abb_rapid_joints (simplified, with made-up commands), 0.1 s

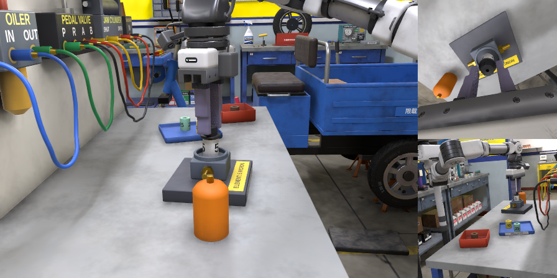R joints 50 108 -84 114 -70 88 86, 669 73 107, -1 1 -100, -38 -93 -1, 32. Torso joints 498. Camera 643 675 266, 4 -96 -29, -100 -4 -2
MoveAbsJ [50.3,108.2,-83.8,113.9,-70.2,87.6,86.3], v10, fine, tool0;
g_MoveTo 32.3;
Set_torso [498.4];

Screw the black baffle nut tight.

MoveAbsJ [49.9,105.3,-82.0,114.0,-72.3,90.5,59.9], v150, fine, tool0;
